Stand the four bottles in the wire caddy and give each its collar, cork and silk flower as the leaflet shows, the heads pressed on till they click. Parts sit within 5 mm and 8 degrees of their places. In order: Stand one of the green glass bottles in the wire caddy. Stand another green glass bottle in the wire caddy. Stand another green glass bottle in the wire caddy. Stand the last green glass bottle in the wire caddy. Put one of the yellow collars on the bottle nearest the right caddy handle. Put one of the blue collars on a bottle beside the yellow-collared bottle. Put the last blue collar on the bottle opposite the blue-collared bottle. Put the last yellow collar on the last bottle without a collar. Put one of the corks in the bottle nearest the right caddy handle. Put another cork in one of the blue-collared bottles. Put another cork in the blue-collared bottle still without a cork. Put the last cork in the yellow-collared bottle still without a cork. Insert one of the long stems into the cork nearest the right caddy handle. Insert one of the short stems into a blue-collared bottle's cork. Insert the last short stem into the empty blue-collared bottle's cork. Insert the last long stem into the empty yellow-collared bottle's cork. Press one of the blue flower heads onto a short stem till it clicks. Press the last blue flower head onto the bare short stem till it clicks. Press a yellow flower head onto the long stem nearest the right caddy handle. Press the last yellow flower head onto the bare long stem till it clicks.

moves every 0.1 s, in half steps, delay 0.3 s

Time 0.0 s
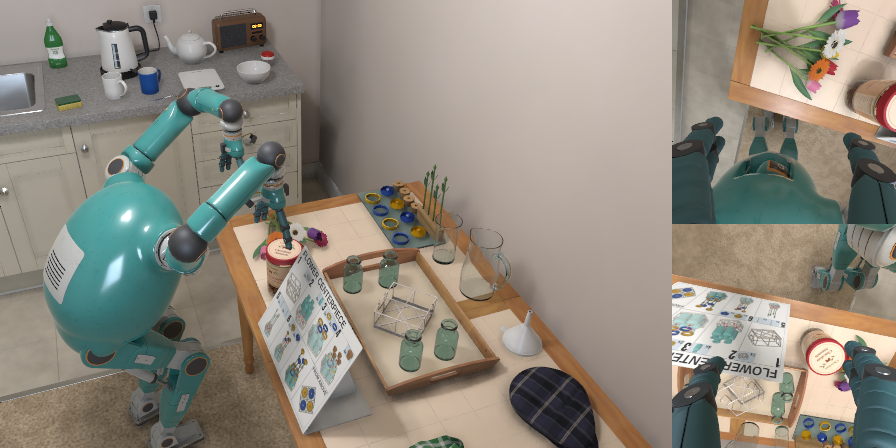C537 R464776617500600500443500582127t500425646i512574647m488574647e416754573 L427792707500600500557500418126t500575645i512426647m488426647e385756766

hold
R500496500 L500496500
R498486500e500488498 L498486500e508500501
R498472498e496474498 L498472498e512494499
R498462498e494460499 L500462498e510482497
R498452500e492452503 L500452500e507472495
R500444500500500498500e492448505 L498444500502500498500e503466492
R500450500e492452503 L498450500e501466492
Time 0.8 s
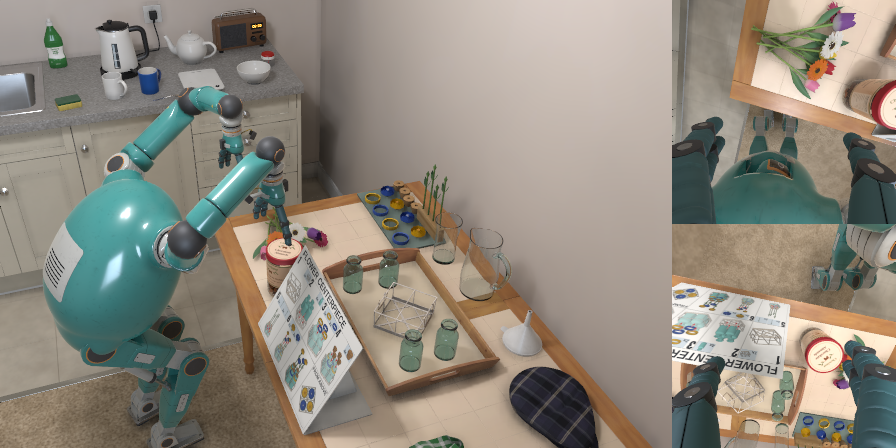C537 R464772617500600500443500582127t500425646i512574647m488574647e415751573 L427788707500600500557499418126t500575645i512426647m488426647e386755766

R500458500e492456501 L500458500e500466496
R500460500502500500500e494456499 L500460500e498466496
R498458500e492454499 L500458500e498464496
R498458500e492452501 L500456500e496462496
R498458500e492452501 L500458500e496462496
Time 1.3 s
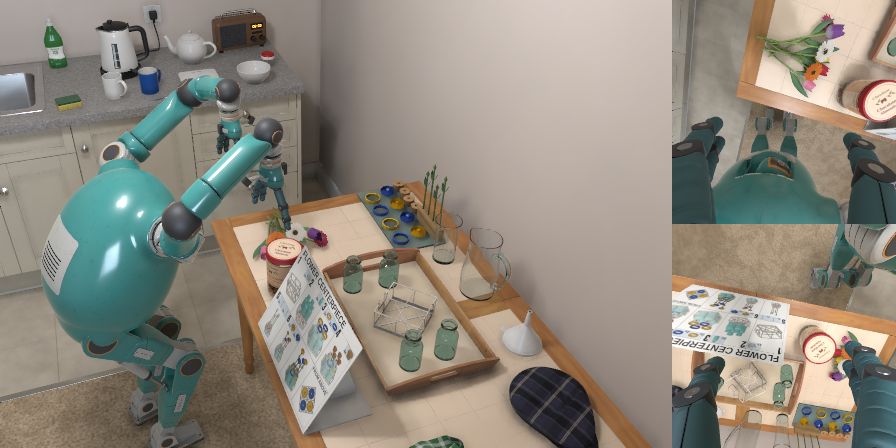C537 R464758617501600500443500582127t500425646i512574647m488574647e414738574 L426774707501600501557500418126t500575645i512426647m488426647e387746764

R500460500e492450501 L500460500e494462495
R500460500e490450501 L500460500e494462495
R500460500e490450501 L500462500e492462495
R500458500e490448501 L500460500e492462495
R502462500e490446501 L500464500e492464495
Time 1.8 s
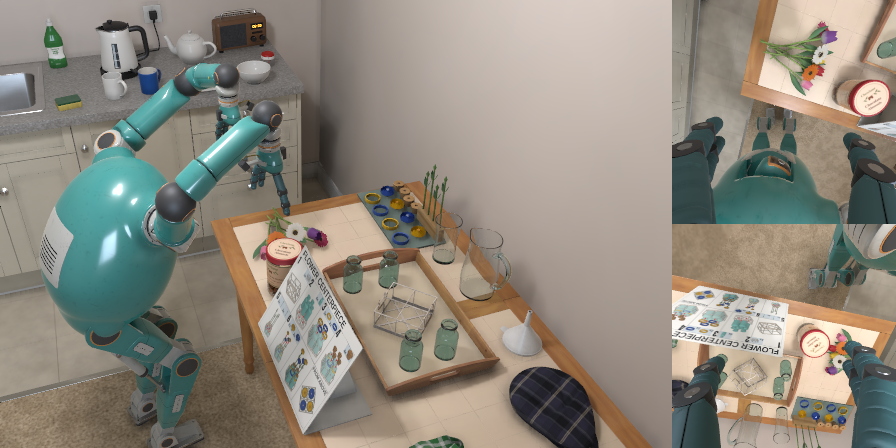C537 R464747616500600501443500582127t500425646i512574647m488574647e411725574 L426763706501600501557500418126t500575645i512426647m488426647e386736762

R504474502e492446497 L502474500e492470497
R504488504498500502500e496460498 L504490502498500502500e496484500
R506500503e500482502 L504502502e502500502
hold
R500498500
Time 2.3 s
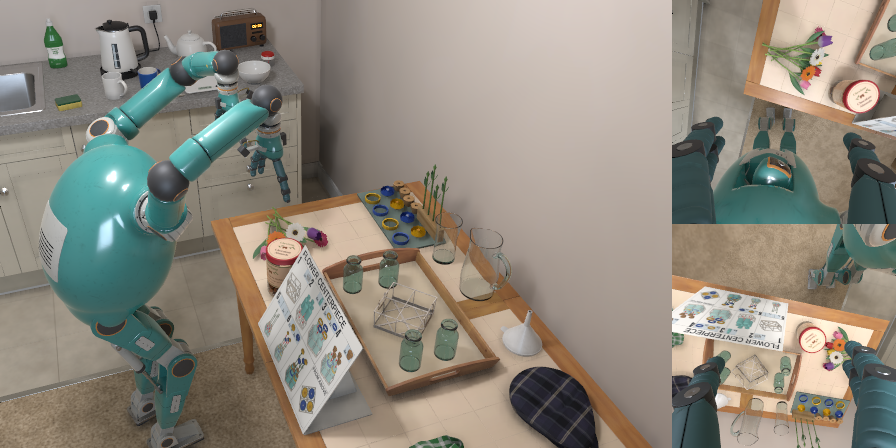C537 R464738617500600500443500582127t500425646i512574647m488574647e409710575 L427754706501600500557500418126t500575645i512426647m488426647e384726761

hold
hold
hold
B501498499
B502495497
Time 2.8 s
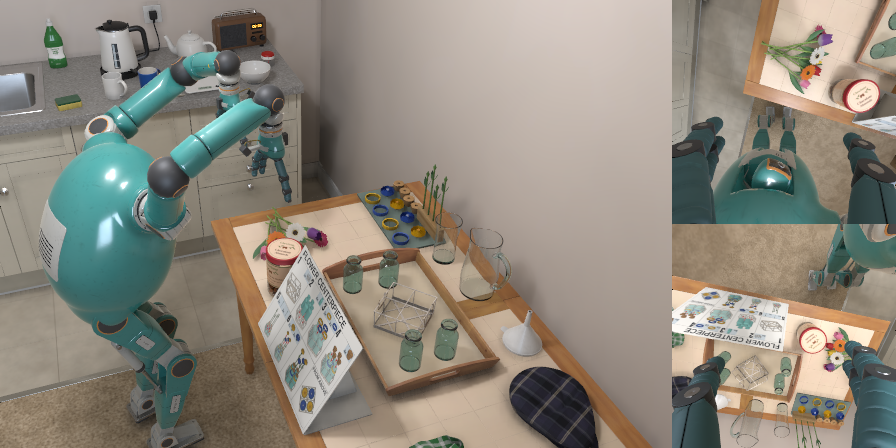C537 R464738617500600500443500582127t500425646i512574647m488574647e409708575 L427754707500600499557499418126t500575645i512426647m488426647e384726761

B502492495
B503490493
B504487492
B505484490
B506482489
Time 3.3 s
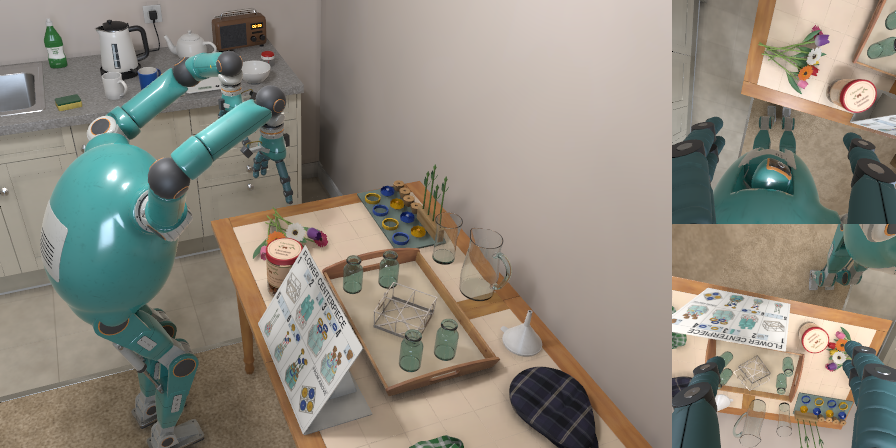C537 R466738614500600500444500583127t500425646i512574647m488574647e410708573 L429754705500600499556499417126t500575645i512426647m488426647e387726760

B507479487
B507477485
B508475484
B509472483
B509470482
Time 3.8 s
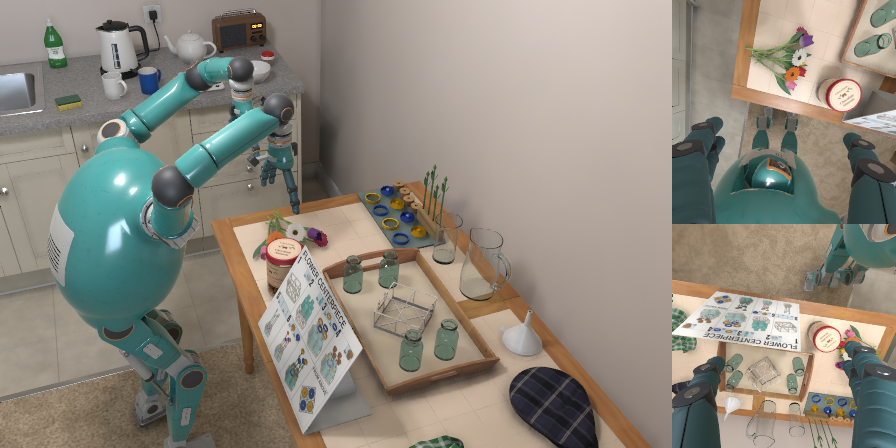C537 R472738603500600500448500585127t500425646i512574647m488574647e414708565 L439754695500600499552499415126t500575645i512426647m488426647e398726752

B509469480
B510468479
B511466479
B511464478
B511463477
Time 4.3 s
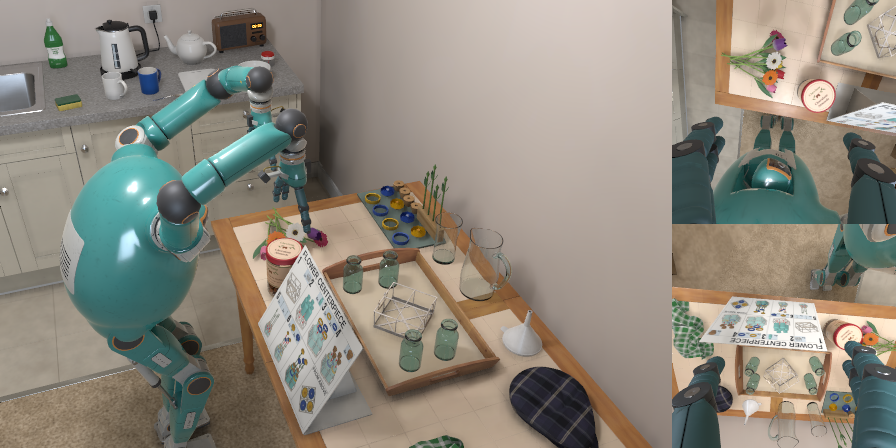C537 R480738584500600500454500589127t500425646i512574647m488574647e419708551 L454754677500600499546499411126t500575645i512426647m488426647e416726739

B511462476
B512461475
B512460475
B512460475
B512460475
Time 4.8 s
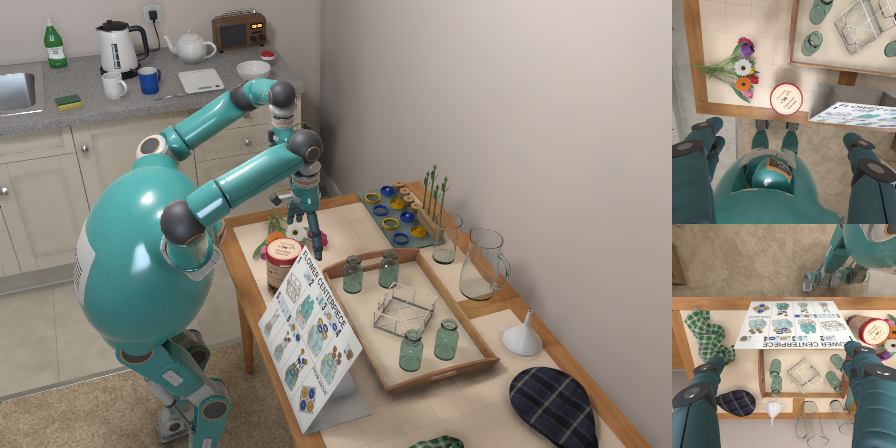C537 R488738559500600500462500592127t500425646i512574647m488574647e425708532 L470754655500600499538499408126t500575645i512426647m488426647e438726719

B513460475
B513460475
B512460475
B512460475
B512461476
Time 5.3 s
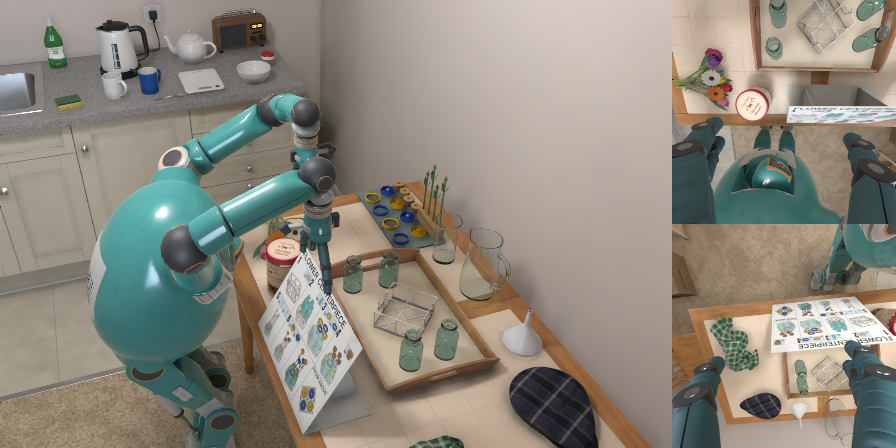C537 R495738531500600500471500596127t500425646i512574647m488574647e430708510 L487754628500600499529499404126t500575645i512426647m488426647e460726696

B511463477
B511464477
B511465478
B510467479
B509468480
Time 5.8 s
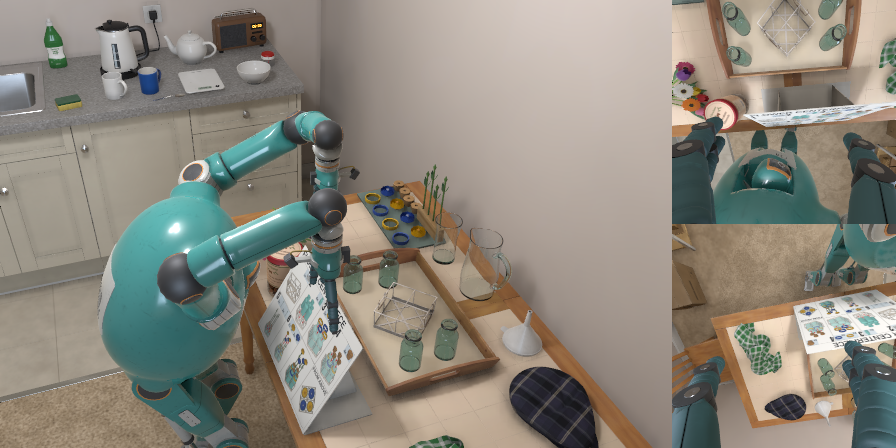C537 R500738504500600500480500598127t500425646i512574647m488574647e432708489 L500754601500600499520499402126t500575645i512426647m488426647e480726671

B509470481
B509472483
B508474484
L501500502 B508476485
B507479486
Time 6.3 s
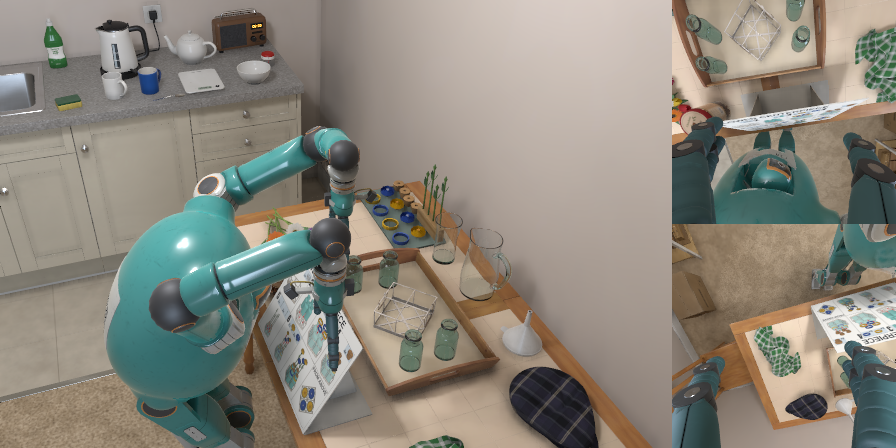C537 R501738481500600500487500599127t500425646i512574647m488574647e433708471 L508754578500600500513500401126t500575645i512426647m488426647e494726648

B506481488
B505483490
B504486491
B504489493
B503492495
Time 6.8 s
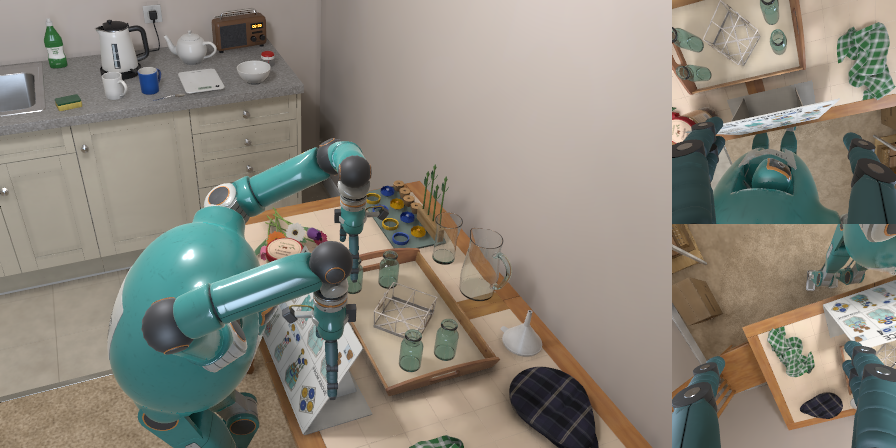C537 R501738466500600500492500600127t500425646i512574647m488574647e432708458 L514754562500600499508499400126t500575645i512426647m488426647e504726632

B502495497
B501497498
hold
hold
hold
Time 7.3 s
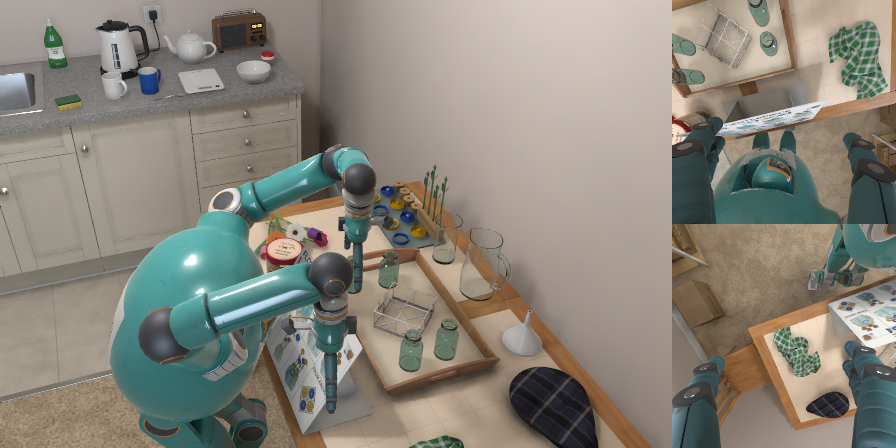C537 R501738459500600500494500600127t500425646i512574647m488574647e432708453 L516754556500600499506499400126t500575645i512426647m488426647e507726625

L512522505500508500500t500495500i500505500m500505500e497498517
L523546511500516500500t500488500i500512500m500512500e497498526
L535568516500524500500t500488500i500512500m500512500e499504534
L545582520500530500500t500490500i500511500m500511500e506518530
L555588526500536500500t500493500i500511500m500511500e515538531
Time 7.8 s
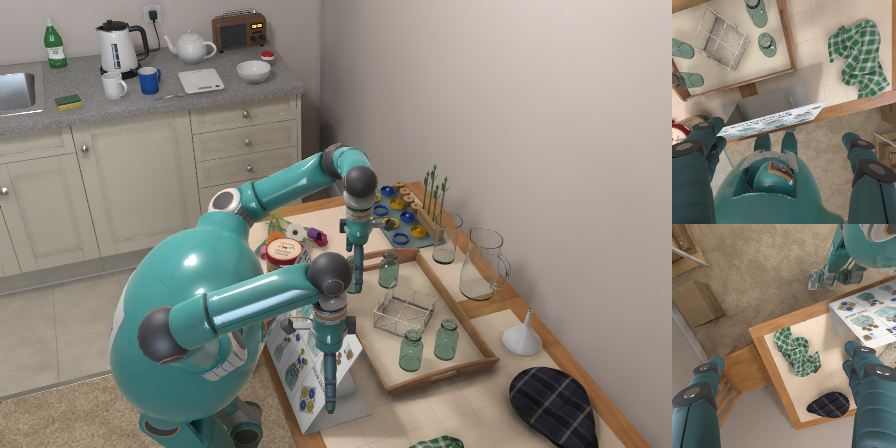C537 R501738459500600500495500600127t500425646i512574647m488574647e432708452 L517757556500600499502499400126t500572646i512429647m488429647e507726625

L562586530500538500500t500495500i500511500m500511500e520552528
L563568529500538500500t500495500i500511500m500511500
L563554529500536500500t500494500i500511500m500511500
L562534527500538500500t500492500i500511500m500511500
L561524528500538500500t500491500i500511500m500511500
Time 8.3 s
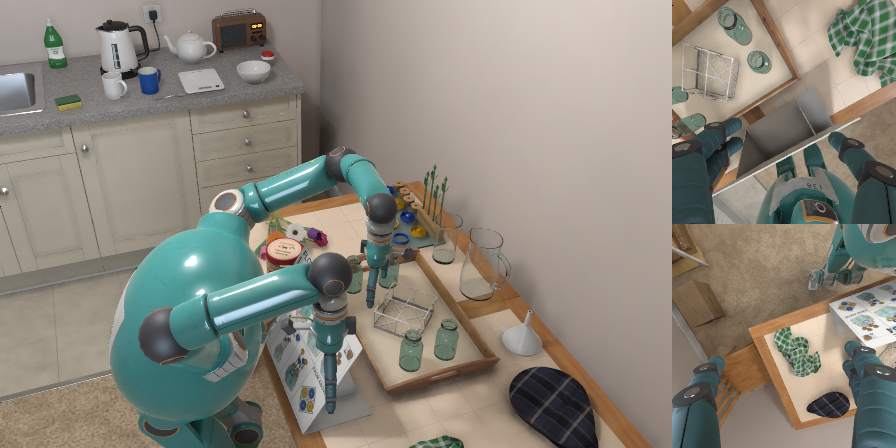C537 R501738459499600500495500600127t500425646i512574647m488574647e432708452 L531779563500600500471500404093t500558646i512448647m488448647e510733633

L562514530500538500500t500491500i500505500m500505500
L564508531499538498500t500491500i500504500m500504500
L565508528499540498500t500492500
L563514529500540500500t500501499i500503499m500503499
L561522528500538500500t500490498i500511498m500511498
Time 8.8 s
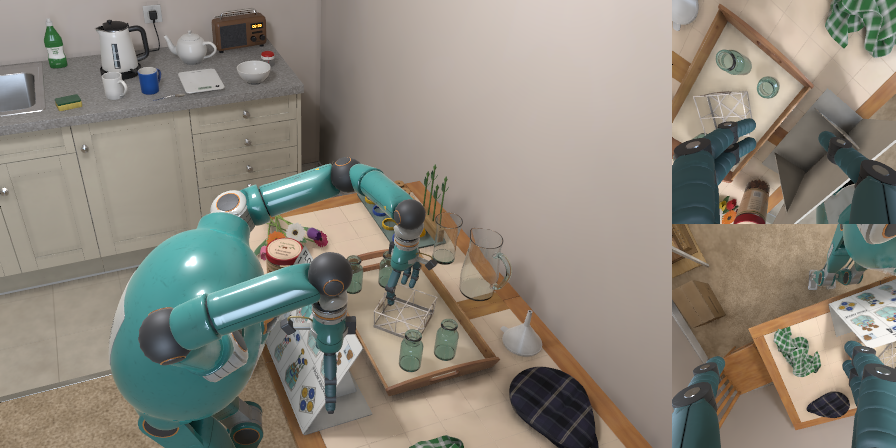C537 R501738459500600500495500600127t500425646i512574647m488574647e432709453 L548787570499600500440499420068t500546646i512461647m488461647e513742635

L558530527500538500500t500498500i500501500m500501500
L562548527501538497500t500488498i500506499m500506499
L566568530501538497500t500500501i500495501m500495501
L563582529500538500500
L554586524500536500500t500504501
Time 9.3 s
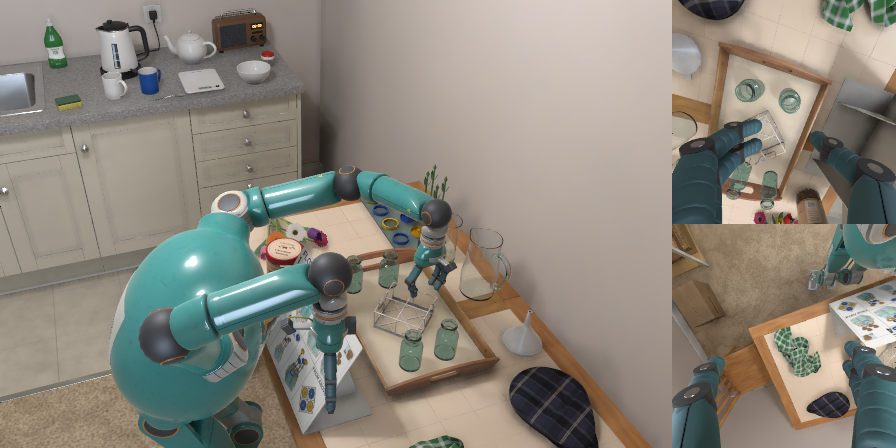C537 R501738459500600500495500600127t500425646i512574647m488574647e432709453 L565792578499600499415499447053t500537645i512468646m488468646e515747632

L545580520499530498500
L535564516499524498500
L523546511501518497500
L516530505501512497500
L508514503
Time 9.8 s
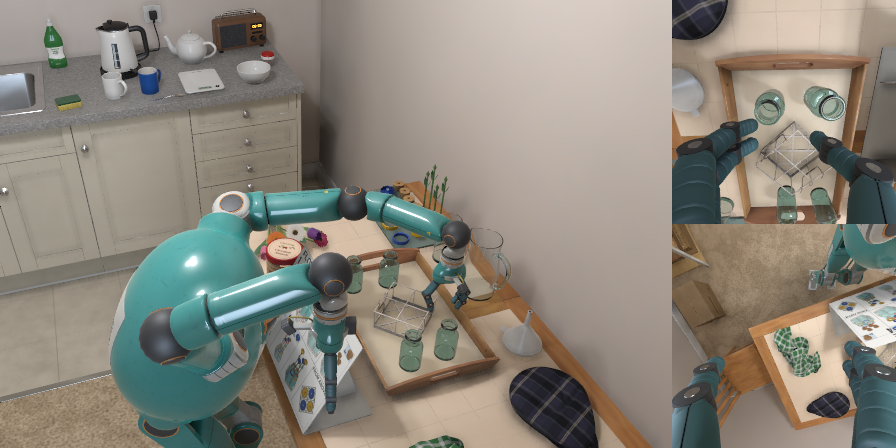C537 R501738459500600500495500600127t500425646i512574647m488574647e432709453 L580814585499600500403499476056t500537646i512464647m488464647e518759626

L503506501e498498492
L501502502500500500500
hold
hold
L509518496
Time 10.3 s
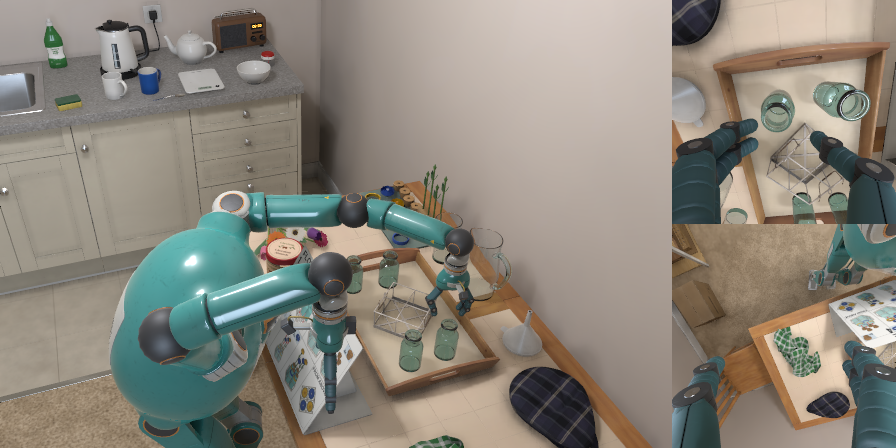C537 R501738459500600500494500600127t500425646i512574647m488574647e432708452 L583819586500600500401500483057t500537646i512464647m488464647e518762623

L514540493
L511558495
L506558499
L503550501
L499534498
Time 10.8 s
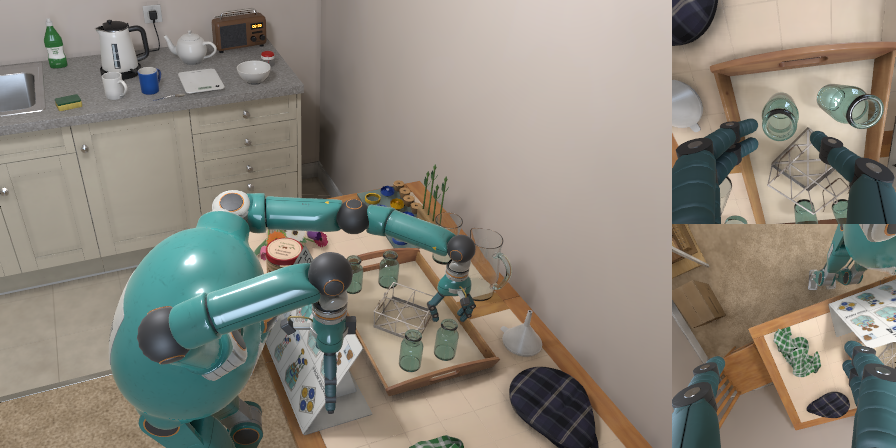C537 R501738459500600500495500600127t500425646i512574647m488574647e432708452 L585825585500600500401500483057t500538646i512464647m488464647e518765619

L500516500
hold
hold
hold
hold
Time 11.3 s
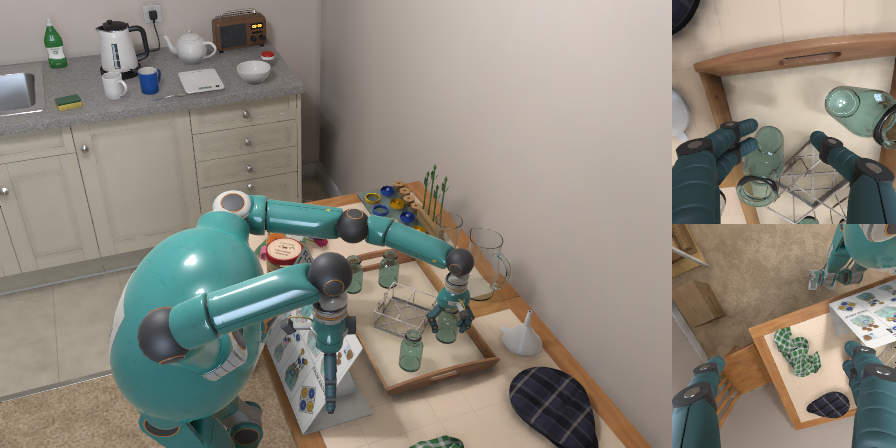C537 R501738459500600500495500600127t500425646i512574647m488574647e432708452 L585835585500600500401500483057t500538646i512464647m488463647e517771616

L500482500
L501462502
L504450513499500498500
L506452530500500496500
L510464551499500494500
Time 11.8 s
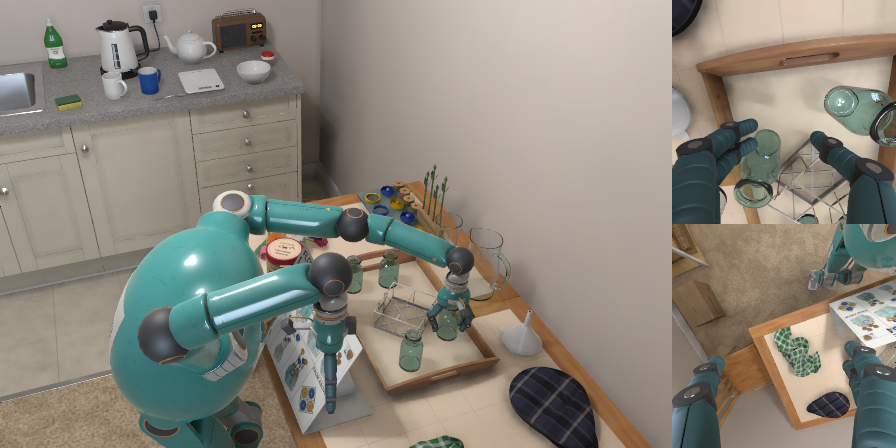C537 R501738459500600500495500600127t500425646i512574647m488574647e432708452 L585832585500600500401500483057t500538646i512464647m488463647e517770617

L514476564499500494500
L514486564499500494500
L512488552499502494500
L509492536
L504494522501500497500
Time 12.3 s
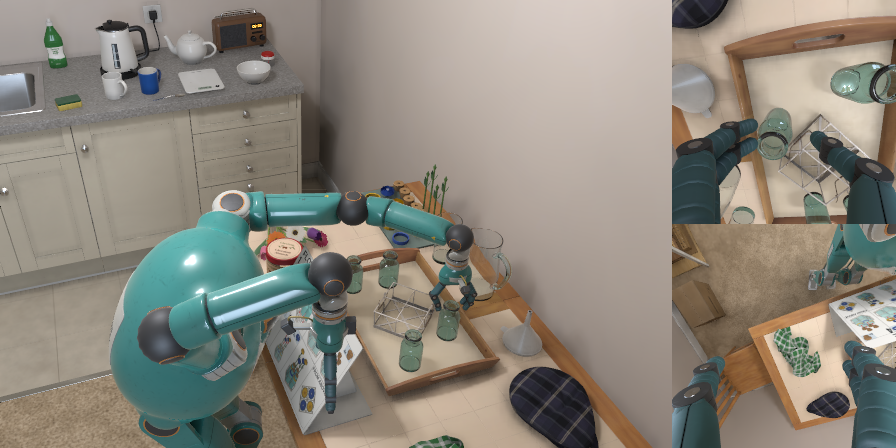C537 R501738459500600500495500600127t500425646i512574647m488574647e432708452 L588823597505600499402505483057t500538646i512464647m488463647e517764628

L502498513
hold
hold
hold
L500520500498500501500
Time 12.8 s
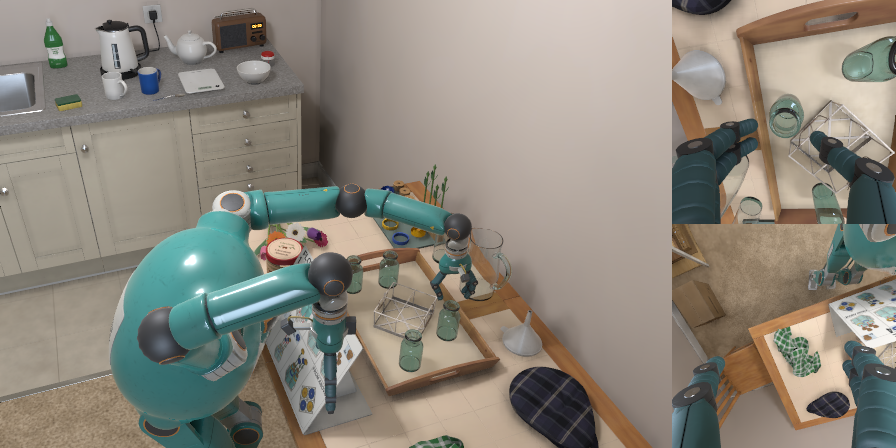C537 R501738459500600500495500600127t500425646i512574647m488574647e432708452 L590821604508600500402508483057t500538646i512464647m488463647e516763635

L500540500
L500554500
L502552499
L500542500
L500528500
hold
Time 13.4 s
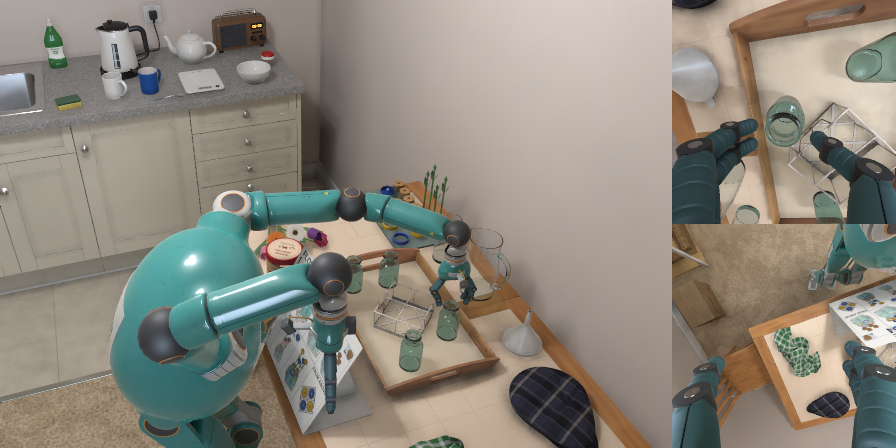C537 R501738459500600500495500600127t500425646i512574647m488574647e432708452 L590828604508600499402507483057t500538646i512464647m488463647e517767635

L500506500
hold
hold
Lt500496500i500504500m500504500
Lt500495500i500505500m500505500
Lt500495500i500505500m500505500
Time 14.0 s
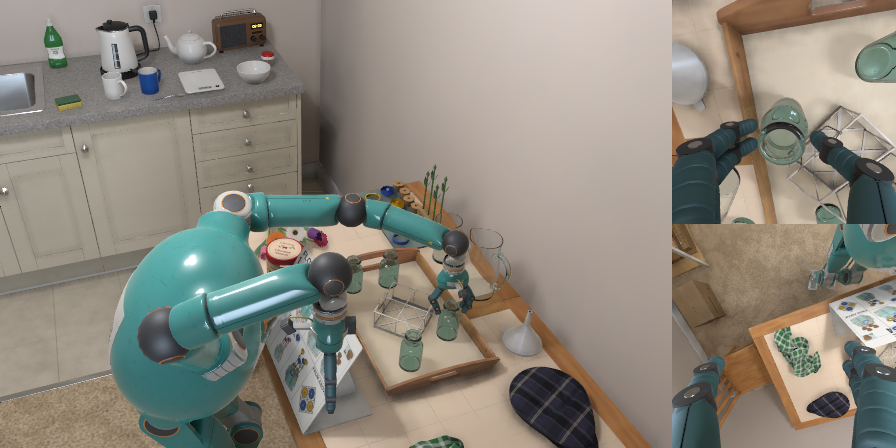C537 R501738459500600500495500600127t500425646i512574647m488574647e432708452 L590835604508600499402507483057t500538646i512464647m488463647e517770634

Lt500495500i500505500m500505500
Lt500495500i500505500m500505500
Lt500494500i500505500m500505500
Lt500494500i500505500m500506500
Lt500494500i500506500m500505500
Lt500494500i500505500m500506500
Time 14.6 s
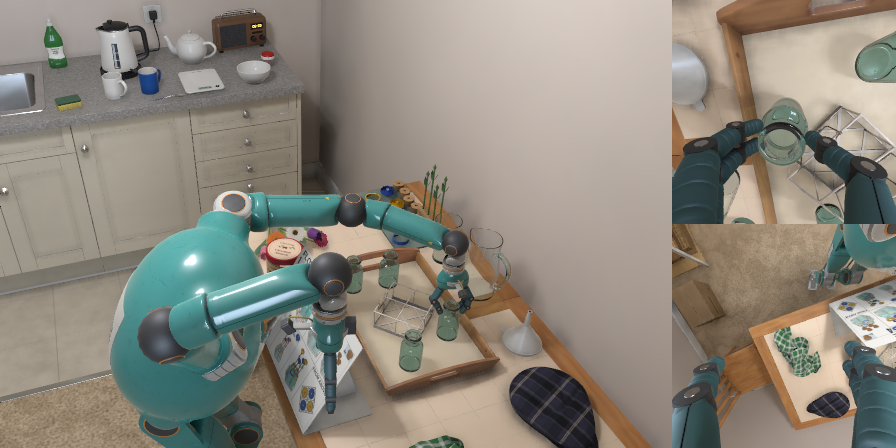C537 R501738459500600500495500600127t500425646i512574647m488574647e432708452 L590835604508600499402507483044t500531646i512470647m488470647e517770634

Lt500498499i500501499m500502499
Lt500493497i500505498m500505498
Lt500487495i500509497m500510497
L500494500t500483494i500512496m500513496
L499474498t500485495i500512497
L497450499
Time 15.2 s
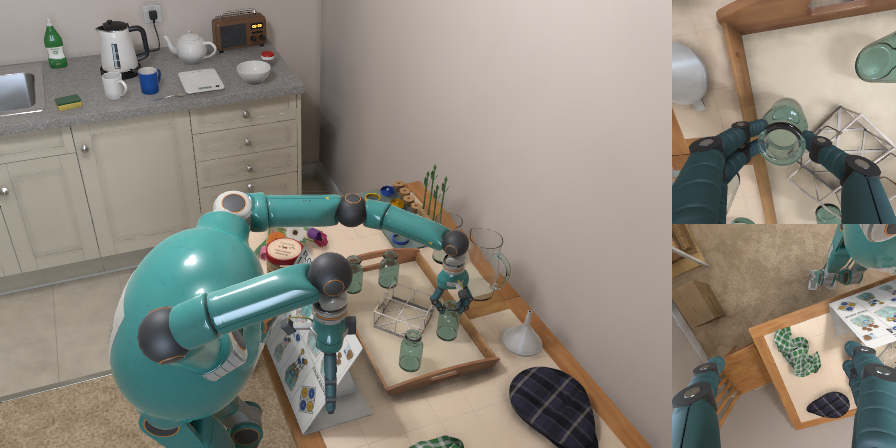C537 R501738459500600500495500600127t500425646i512574647m488574647e432708452 L590835604508600499402507483033t500525645i512475646m488474647e517770634

L489424501500504500500
L477408503500508500500
L463400502500514500500
L451410504500518500500
L432440507499524498500
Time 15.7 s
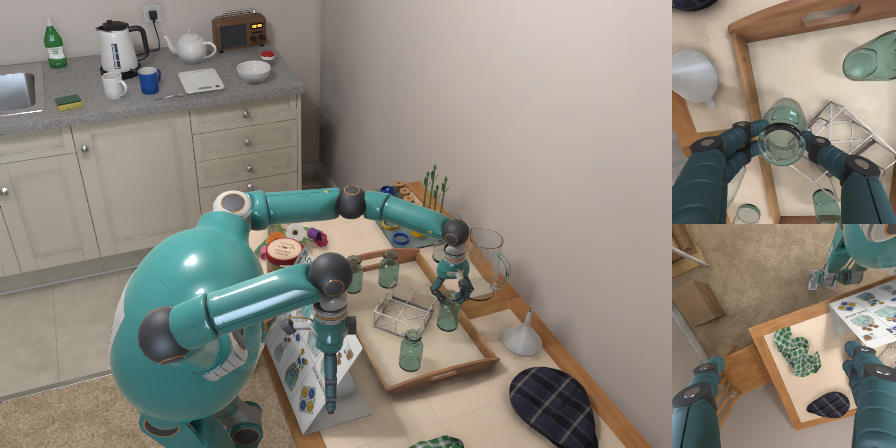C537 R501738459500600500495500600127t500425646i512574647m488574647e432708452 L588823604508600499401508486031t500524645i512476646m488475646e516765637

L417476508499530498500
L419510508500528500500
L434530506500524500500
L457532503500516500500
L474524502499510503500
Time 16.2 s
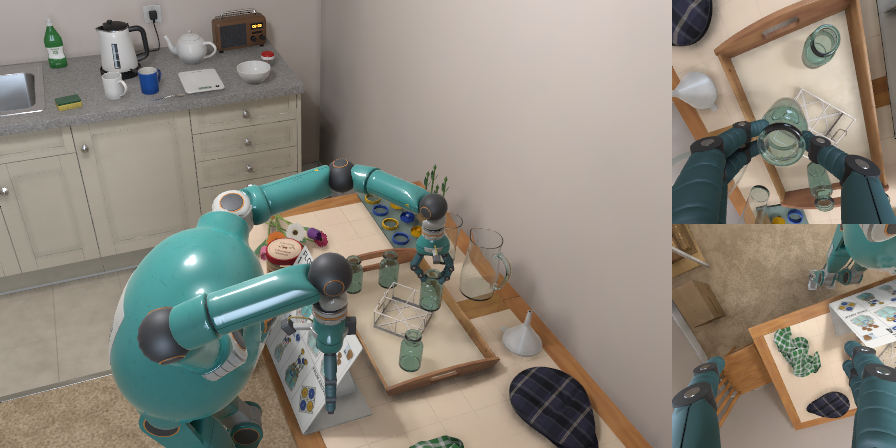C537 R501738459500600500495500600127t500425646i512574647m488574647e432708452 L571807606510599497401510507031t500524645i512476646m488475646e510755654

L489512501
hold
L500498500500500500500
hold
L500502500
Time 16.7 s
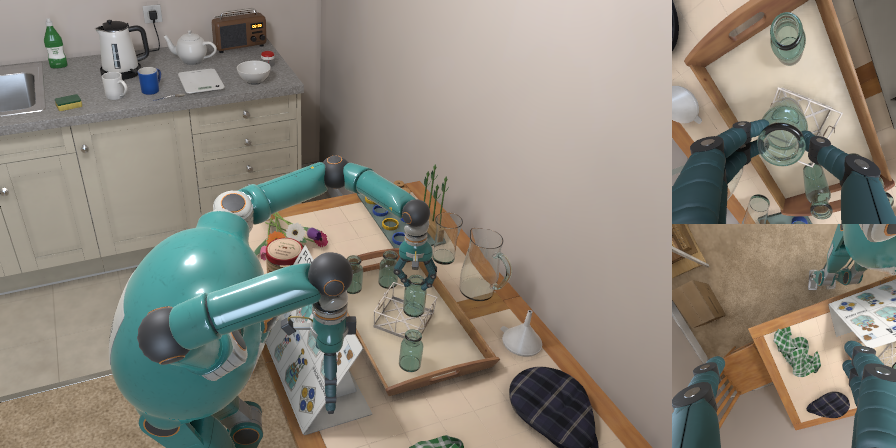C537 R501738459500600500495500600127t500425646i512574647m488574647e432708452 L563813606509600496402510517031t500524645i512476646m488475646e505758663

L502514499499500503500
L501526497498500505500
L499532498
L500534500
L501540502
L500550500
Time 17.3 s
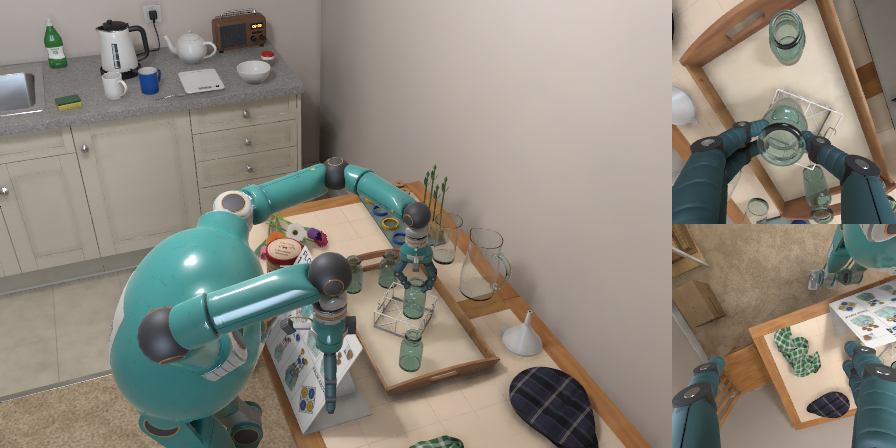C537 R501738459500600500495500600127t500425646i512574647m488574647e432708452 L563816606507600495402508517031t500524645i512476646m488475646e506759663

L497562499
L500552500
L501542502
L500530500
L500512500
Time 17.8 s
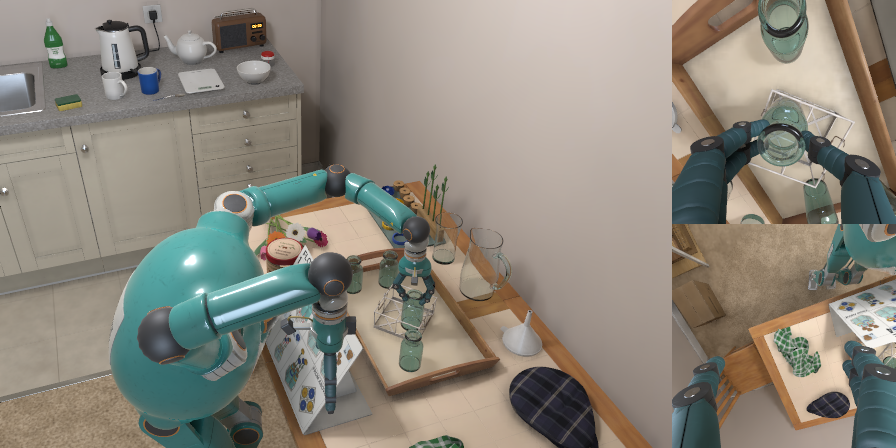C537 R501738459500600500495500600127t500425646i512574647m488574647e432708452 L563828606506600495402507517031t500524645i512477646m488475646e506765663

L500504500
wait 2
L501504502t500493498i500505499m500506499
L501506502t500500501i500501500m500501500
Lt500501500i500498500m500498500
L498508501t500502500i500497500m500497500
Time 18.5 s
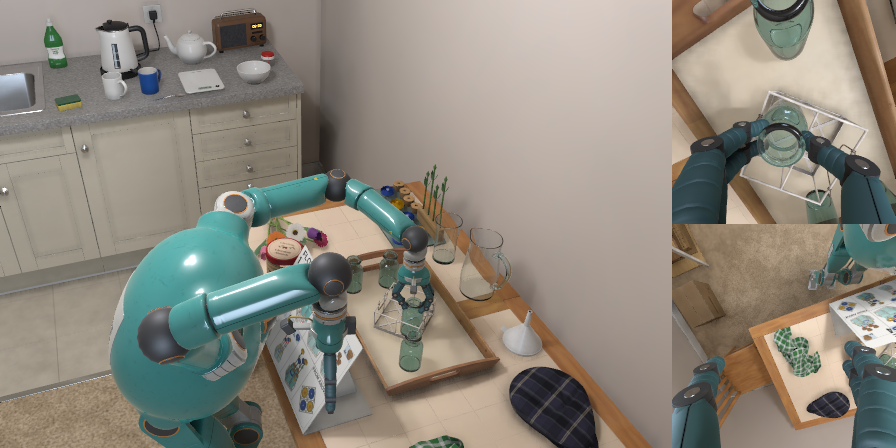C537 R501738459500600500495500600127t500425646i512574647m488574647e432708452 L563835606507600495402508517031t500524645i512476646m488475646e506769663

Lt500503499i500496500m500496500
L500496500t500509500i500492500m500492500
L500476500t500511500i500490500m500491500
L501458497
L499446485501502502500m500497500
L498444468502504504500m500499500
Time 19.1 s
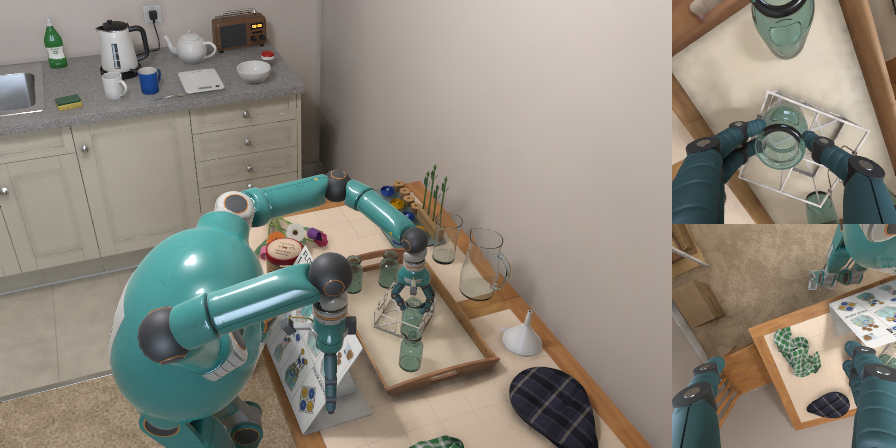C537 R501738459500600500494500600127t500425646i512574647m488574647e432708452 L563835606507600495402507517041t500529645i512471646m488470646e506769663

L495458440502506504500
L493474419504506504500e529482437
L491488409504508504500e531486427
L491496413504508504500
L492500426504506504500
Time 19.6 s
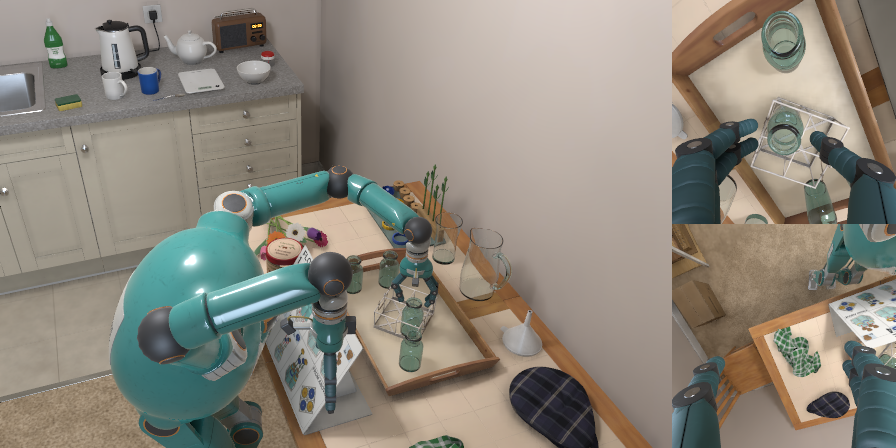C537 R501738459500600500495500600127t500425646i512574647m488574647e432708452 L562823599505600495402506520056t500537645i512464646m488464646e509763658

L495500440502504504500
L496500460501502502500
L496500473501502502500
L498500487
L500500496
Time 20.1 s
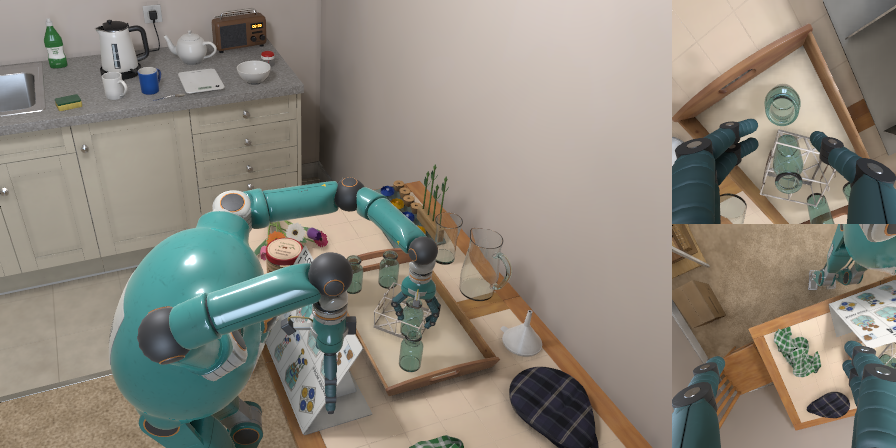C537 R501738459500600500495500600127t500425646i512574647m488574647e432708452 L560821578500600499403501526057t500537645i512464646m488464646e515762640

hold
hold
L500520500499500498500
L500540500
L500552500
L502550499
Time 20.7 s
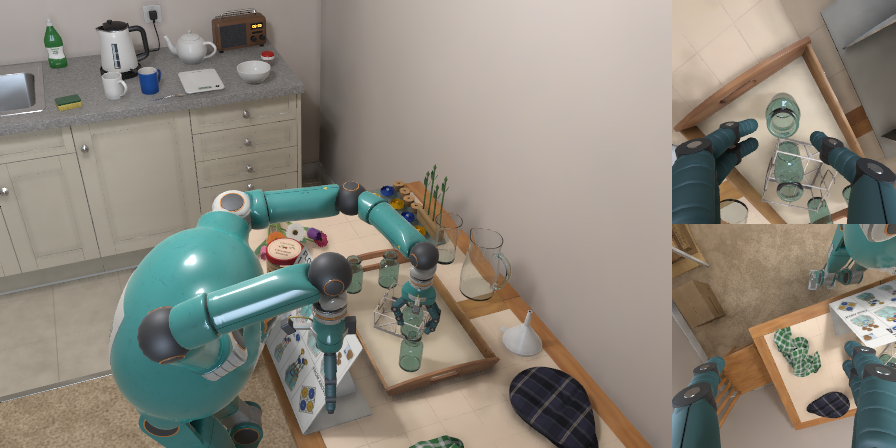C537 R501738459500600500495500600127t500425646i512574647m488574647e432708452 L559821574500600500404500527057t500537645i512464646m488464646e516762636

L500540500
L500528500
hold
L500504500
hold
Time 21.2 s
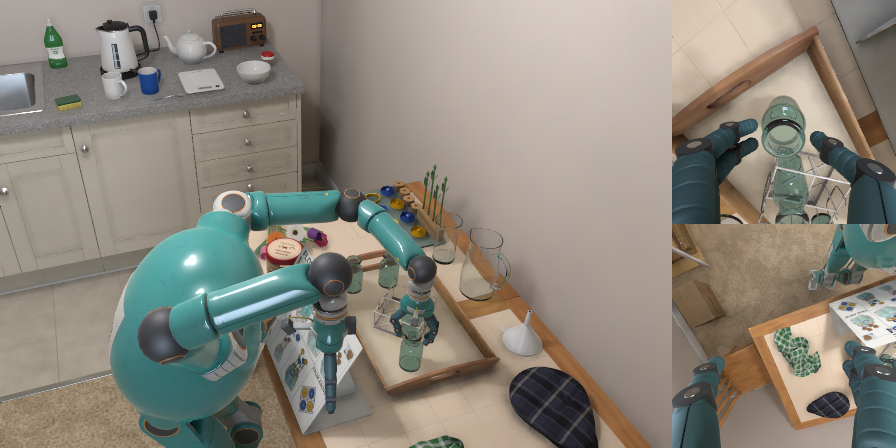C537 R501738459500600500495500600127t500425646i512574647m488574647e432708452 L559833574500600499404500527057t500537645i512464646m488464646e516768636

hold
Lt500495500i500505500m500505500
hold
Li500505500
Lt500496500i500505500m500505500
Lt500496500i500505500m500505500
Lt500496500i500505500m500505500
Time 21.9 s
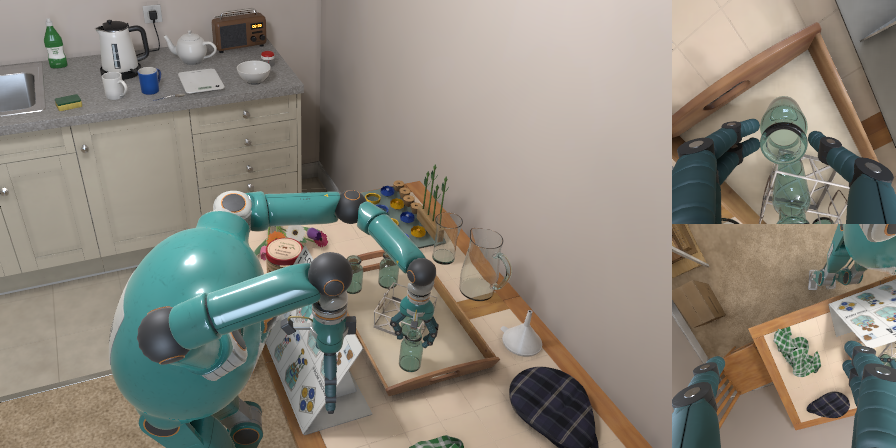C537 R501738459500600500495500600127t500425646i512574647m488574647e432708452 L559835574500600499404501527050t500534645i512467646m488467646e516769636

Lt500496500i500505500m500505500
Lt500496500i500505500m500505500
Lt500496500i500505500m500505500
Lt500501500i500505500m500499500
Lt500499500i500501500m500501500
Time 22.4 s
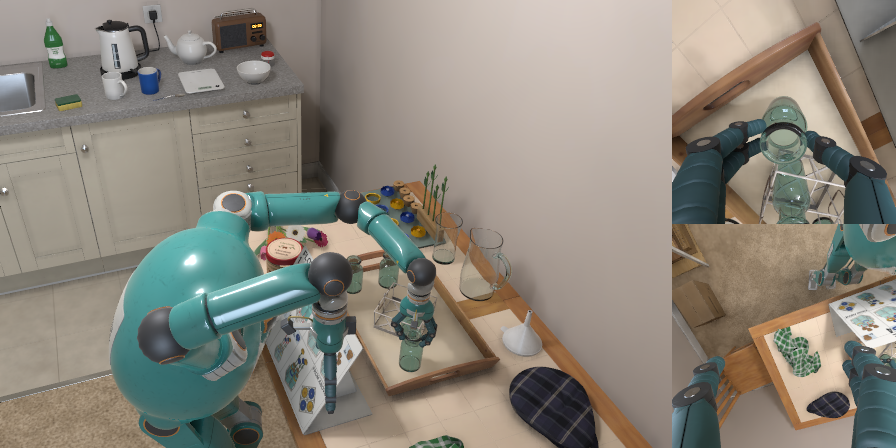C537 R501738459500600500495500600127t500425646i512574647m488574647e432708452 L559835574500600499404500527038t500529645i512473646m488474646e516769636

Lt500493498i500504499m500505499
Lt500486496i500507497m500509497
Lt500488497i500507498m500508498
L500488500i500508498m500509498
L498466501i500509498
L502438508m500510497
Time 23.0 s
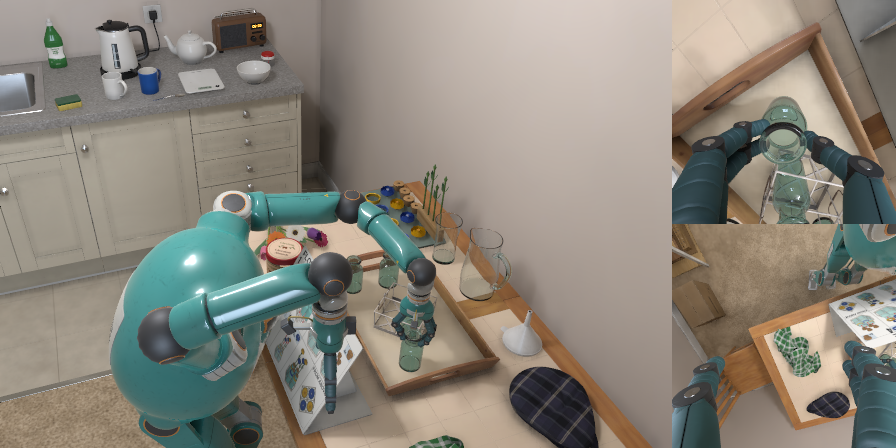C537 R501738459500600500495500600127t500425646i512574647m488574647e432708452 L559835574500600499404501527033t500526645i512477646m488476646e516769636

L504416518499496498500t500490497
L507406528499494498500t500488497i500510497m500511497
L508400534500492500500t500487496i500511496m500512496
L510404542500492500500t500486496i500512496
L512410552500492500500
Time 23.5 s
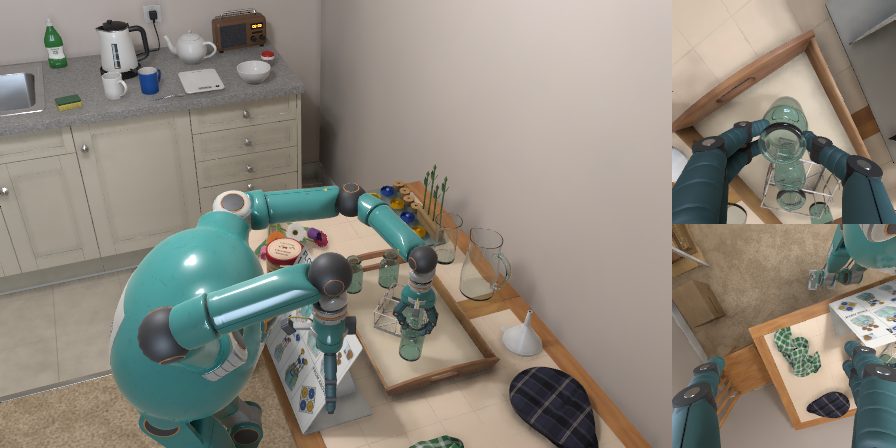C537 R501738459500600500495500600127t500425646i512574647m488574647e432708452 L560823576501600499403501525032t500525645i512477647m488476646e516763638

L516426568500488500500
L518440582500482500500
L522464594502480499500
L524484599501480497500
L524506599501480497500
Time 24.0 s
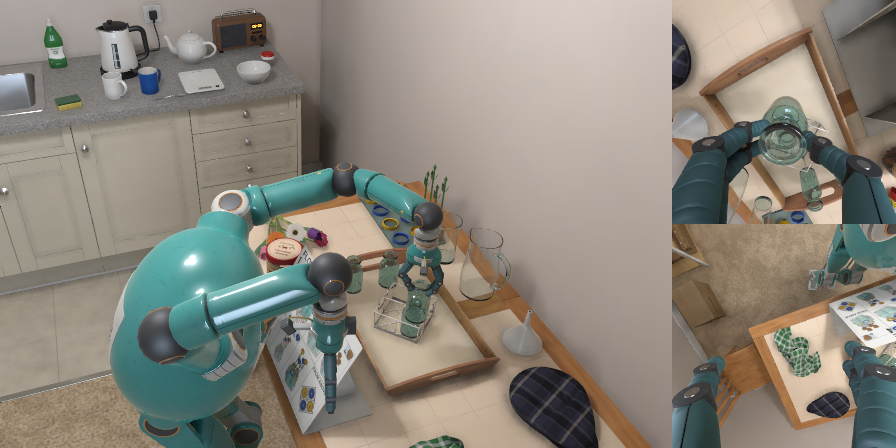C537 R501738459500600500495500600127t500425646i512574647m488574647e432708452 L563799589502600499402502517031t500525645i512478646m488476646e512751646

L524528593500480500500
L519546575500484500500
L513554549501490497500
L505552524502494499500
L501540511
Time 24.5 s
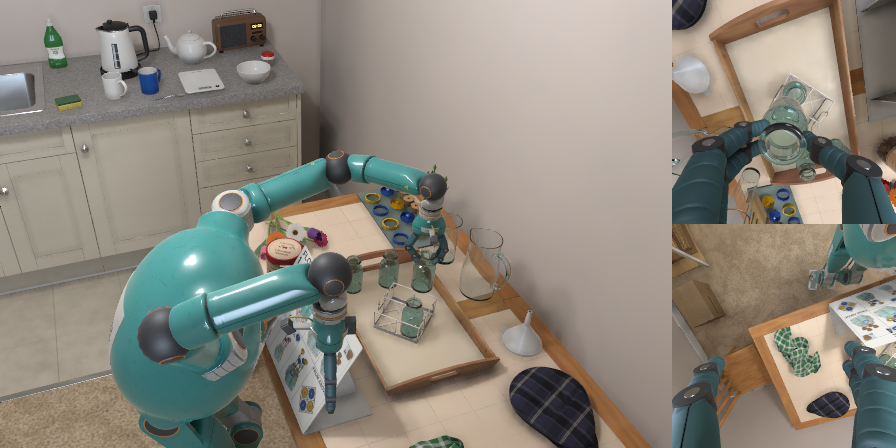C537 R501738459500600500495500600127t500425646i512574647m488574647e432708452 L570797615503600499400503498031t500525645i512478646m488476646e507751658

L501524502
L500508500
hold
hold
hold
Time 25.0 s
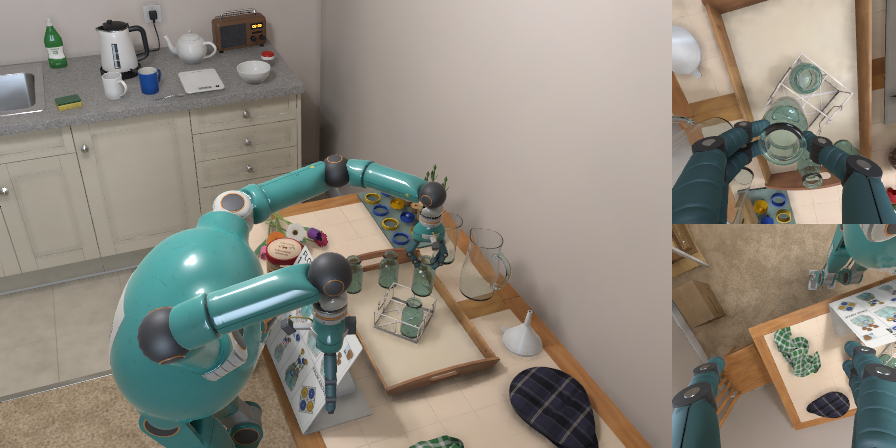C537 R501738459500600500495500600127t500425646i512574647m488574647e432708452 L572808623503600500400503493031t500525645i512478646m488476646e506756662

L499518498498500496500e495502509
L499538498
L500542500498500496500
L502534499
L500530500
